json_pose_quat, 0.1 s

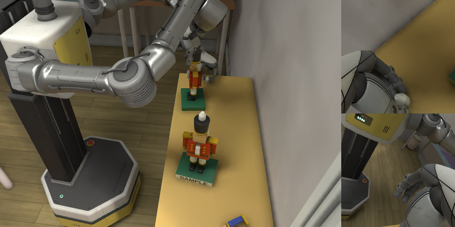R 530 31 323, 0 0 -100, -89 47 0, 59, tips 12 13 134, 26 88 135, 6 88 135, -11 44 71. L 621 339 22, 0 0 -100, -100 -1 0, 17, tips 16 -33 134, 26 -67 135, 7 -66 135, -11 -43 72. Base. Camera 689 -835 899, -16 70 -70, 98 21 -1
{"right": {"position": [0.530, 0.031, 0.323], "rotation": [0.001, -0.517, 0.856, 0.001], "gripper": 0.059, "thumb": [0.012, 0.013, 0.134], "index": [0.026, 0.088, 0.135], "middle": [0.006, 0.088, 0.135], "ring": [-0.011, 0.044, 0.071]}, "left": {"position": [0.621, 0.339, 0.022], "rotation": [0.000, 0.712, -0.703, 0.000], "gripper": 0.017, "thumb": [0.016, -0.033, 0.134], "index": [0.026, -0.067, 0.135], "middle": [0.007, -0.066, 0.135], "ring": [-0.011, -0.043, 0.072]}, "base": [0.000, 0.000, 0.000]}

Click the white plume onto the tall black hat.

{"right": {"index": [0.026, 0.089, 0.135], "ring": [-0.011, 0.043, 0.071]}, "left": {"gripper": 0.013, "thumb": [0.016, -0.032, 0.134], "index": [0.026, -0.062, 0.135], "middle": [0.007, -0.065, 0.135], "ring": [-0.011, -0.044, 0.072]}}
